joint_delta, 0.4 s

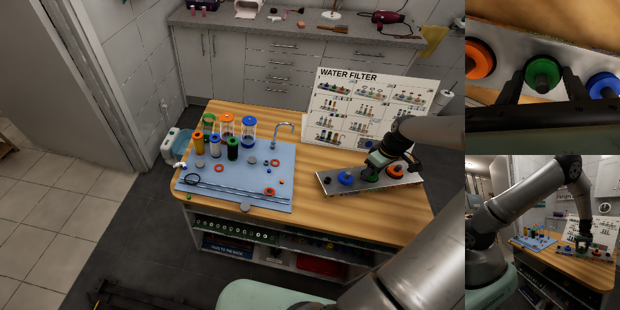R joints 43 51 33 89 -33 50 -39, 578 -214 42, 0 0 -100, -64 76 0, 58. Torso joints 506. Base. Camera 8 167 713, 63 14 -77, 22 -98 0

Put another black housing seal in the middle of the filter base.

R500500500500500500500511 B500500500
